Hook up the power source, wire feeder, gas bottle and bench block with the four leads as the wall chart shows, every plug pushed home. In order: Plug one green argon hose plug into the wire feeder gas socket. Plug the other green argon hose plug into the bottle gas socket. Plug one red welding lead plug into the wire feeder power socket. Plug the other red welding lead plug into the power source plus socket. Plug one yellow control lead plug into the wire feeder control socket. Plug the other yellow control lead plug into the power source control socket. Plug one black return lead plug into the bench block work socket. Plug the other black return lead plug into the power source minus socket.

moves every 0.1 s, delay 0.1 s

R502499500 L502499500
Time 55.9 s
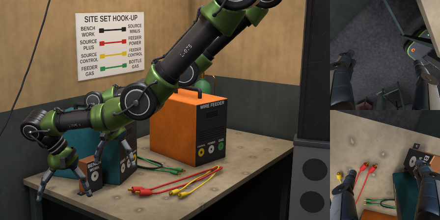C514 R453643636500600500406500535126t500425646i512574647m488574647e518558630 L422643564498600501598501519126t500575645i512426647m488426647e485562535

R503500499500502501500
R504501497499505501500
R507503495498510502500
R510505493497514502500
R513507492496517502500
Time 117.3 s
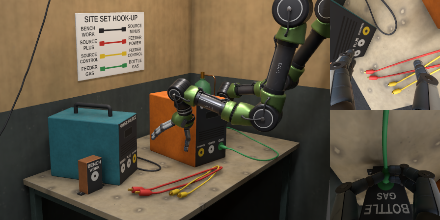C514 R580665824484598511444500417006t500490626i512514631m488513631e637584745 L505638679457588520590541513126t500575645i512426647m488426647e590598629

R490498508
R488498509
R487498510
R487498510
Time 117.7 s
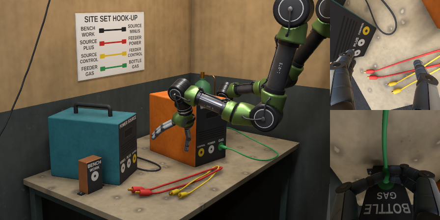C514 R579665825484598511444500417006t500491625i512514631m488514631e635582747 L506638679457588520590541513126t500575645i512426647m488426647e590597629

R491498507
R494498505
R498498502
R501498500
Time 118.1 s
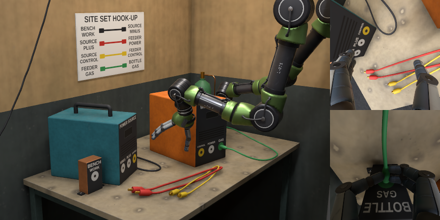C514 R579664825484598511444500417006t500491625i512514631m488514631e635583747 L506638679457588520590541513126t500575645i512426647m488426647e590597629

R503498498
R503498497
hold
hold
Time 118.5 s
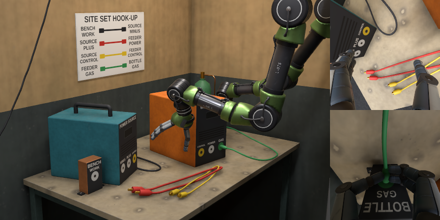C514 R579664825484598512444500417006t500490626i512514631m488514631e637584745 L505639679457588520590541513126t500575645i512426647m488426647e590598629

Rt500512493i500487492m500486492
Rt500510494i500488493m500487493
Rt500512493i500486492m500486492
Rt500510494i500488493m500488493
R502500499t500502499i500496496m500496496
Rt500491503i500504499m500505499
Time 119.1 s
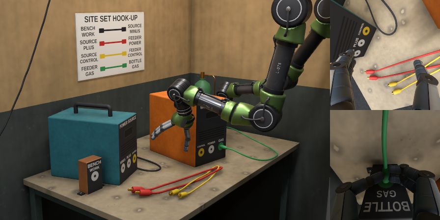C514 R579664825484598511444500417007t500490626i512514631m488514631e637584745 L505638679457588520590541513126t500575645i512426647m488426647e590598629

Rt500488503i500507499m500508499
Rt500487504i500508500m500508500
Rt500492502i500505500m500505500
R500499499t500498500
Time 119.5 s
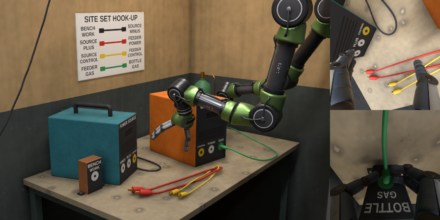C514 R580664825484598511444500417027t500477630i512521630m488521631e637584745 L505638679457588520590541513126t500575645i512426647m488426647e590598629

hold
Rt500501500
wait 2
R500499500
R500498500 L499500498499501501500t500491500i500509500m500509500
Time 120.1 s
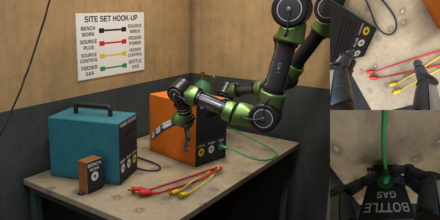C514 R579664825484598511444500417027t500477630i512522630m488522630e637584745 L505638679457588520590541513126t500575645i512426647m488426647e590598629

R501496500 L496500496498502502500t500488500i500512500m500512500
R502493499 L492500493496504503500t500489500i500511500m500511500
R502491498 L489501489494506505500t500489499i500511499m500511499
R502490498 L486502487493508506500t500489500i500511500m500511500
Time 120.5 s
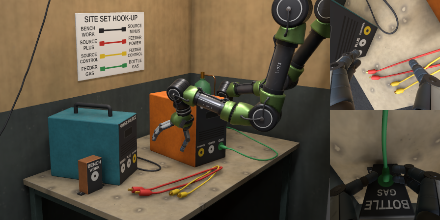C514 R580663825484598511444500417027t500477630i512522630m488522630e637585744 L503639677455587518589544507105t500562646i512440647m488440647e589597629

R502489498 L485504486491509506500t500489500i500511500m500511500
R502490498500501500500 L485504485490509506500t500488500i500512500m500512500
R502490498 L485505485490510505500t500488500i500512500m500512500
R502492498500501501500 L486506485490510505500t500489500i500512500m500512500
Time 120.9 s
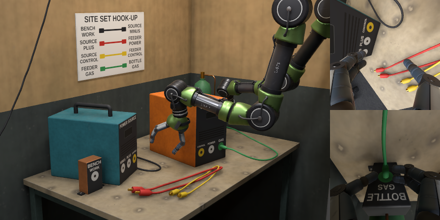C514 R580660824484598512443500418027t500477630i512522630m488522630e638586743 L497640673451586514586550493076t500547646i512454647m488454647e587597630

R502493497 L486507486490511504500t500488500i500512500m500512500
R502494497 L488508486489511504500t500488500i500512500m500512500
R501494498499501501500 L488508486489511503500t500488500i500512500m500512500
R501495498 L489508485489510503500t500497500i500502500m500502500
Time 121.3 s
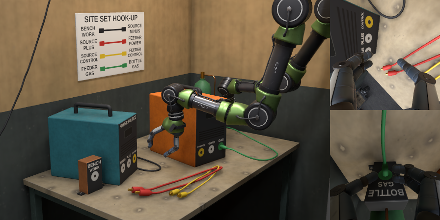C514 R580658824483598511443500418027t500477630i512522630m488522630e640586742 L493643668449585511582552476048t500533646i512468647m488468647e585596631

R501496498 L489508485489510502500t500487497i500510498m500510498
R501497498500501501500 L489509485489510502500t500497500i500502500m500502500
R501497498 L489509486489510502500t500487497i500510498m500510498
R501498498500501501500 L489509486489510502500t500501501i500501501m500501501
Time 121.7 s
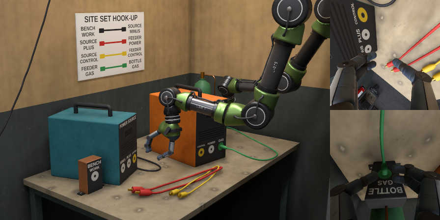C514 R580657823482598511442499419027t500477630i512522630m488522630e640587742 L489646663448585506577550460034t500525645i512474646m488474646e583596631

R501499498 L490508486489511501500t500492498i500506499m500506499
R501499498499501501500 L490508485489511501500t500504502i500498501m500498501
L490508485489511501500t500504501
R501500498 L490507486489511501500
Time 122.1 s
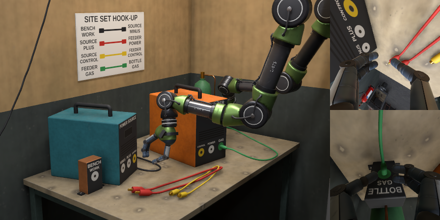C514 R580657823481598511441498419027t500477630i512522630m488522630e640587742 L485649658447585502570545445031t500524645i512476646m488476646e581595632

R500500498500501500500 L490506486489512501500
L491505486489512500500
R500500499500501501500 L491505486489513500500
L492504486488513500500
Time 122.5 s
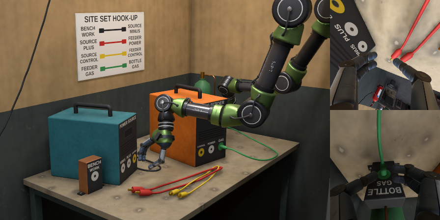C514 R580657823481598511440497420027t500477630i512522630m488522630e640587742 L481651654447585499561537430035t500527645i512475647m488475647e580595632

L492504486488513499500
R501500500 L492504487488513499500
L492505487488513498500
L493506488489512498500
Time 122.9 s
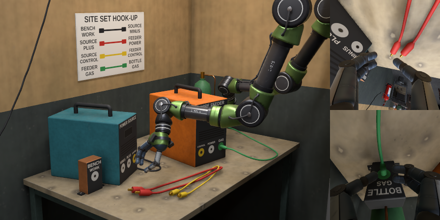C514 R580657823481598511440497420027t500477630i512522630m488522630e640587742 L478653649448585496550526417035t500527645i512475647m488475647e578594633

L494509488489511498500
L496512490490510498500
L497514491492508499500
R501499500500499499500 L498515494495506499500
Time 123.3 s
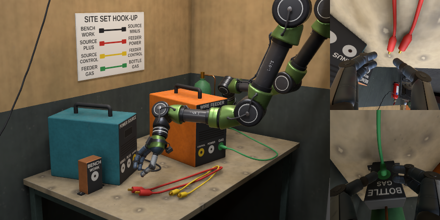C514 R580657823481598511440497420027t500477630i512522630m488522630e640587742 L476657646449586492540515410035t500527645i512475647m488475647e577594633

L500514496
R501499500 L501511498498502500500
L501506499
hold
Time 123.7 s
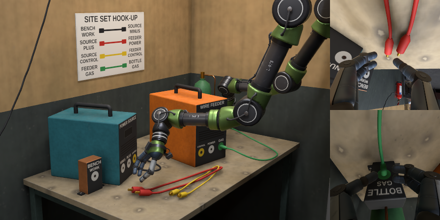C514 R580657823482598510441497420027t500477630i512522630m488522630e640587742 L476661645449586491537512408035t500527645i512475647m488475647e576594634

L501500500500500500500
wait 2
L498508497500501500500
L495517494500502500500
L494524494
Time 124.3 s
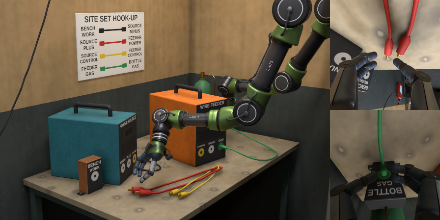C514 R580657823482598510441497420027t500477630i512522630m488522630e640587742 L476663645449586491536512408035t500527645i512475647m488475647e575593634

L496525495500502500500
L498524496
L500520498
L501515498
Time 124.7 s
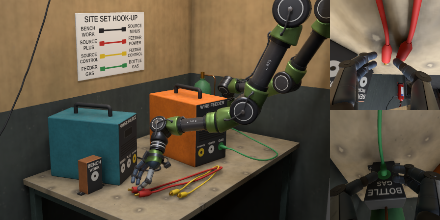C514 R580657823482598510441497420027t500477630i512522630m488522630e640587742 L474671643449586492534512407034t500526645i512475647m488475647e572592634

hold
L502502499
hold
hold
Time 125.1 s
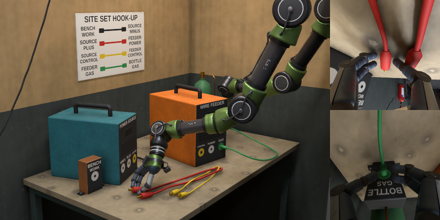C514 R580657823482598510441497420027t500477630i512522630m488522630e640587742 L474674643449586492534512407034t500526645i512475647m488475647e571592635

hold
hold
Lt500501501
L501500499t500496500i500505500m500505500
